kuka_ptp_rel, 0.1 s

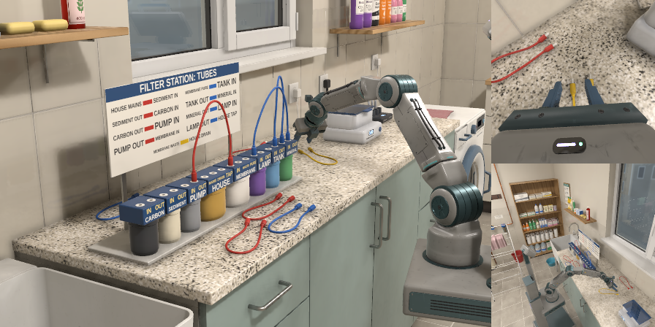R joints 42 37 7 74 -29 27 -148, 632 -491 954, 45 -55 -71, -76 -64 1, 45. Torso joints 369. Base. Camera 5 1840 1523, 33 -91 -26, -94 -34 -2

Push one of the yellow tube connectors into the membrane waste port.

PTP_REL {A1 -0.52, A2 0.28, A3 -0.75, A4 0.98, A5 -0.53, A6 -1.68, A7 1.01}
GRIP(23.7)
